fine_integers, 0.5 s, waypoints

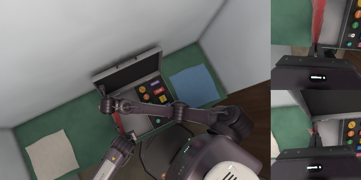R 543 -5 982, 16 -8 -98, -45 -89 0, 2. L 374 82 982, 15 -8 -99, -46 -89 0, 8. Base. Camera 356 16 2110, 11 -14 -98, -80 -60 0
54274,-478,98184,30050,-7134,2652,191,37385,8163,98213,30036,-7252,2582,795,0,0,0

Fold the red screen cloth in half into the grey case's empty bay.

53780,-1390,95091,30055,-7128,2654,11,36887,7252,95093,30033,-7249,2568,451,-4,3,-4
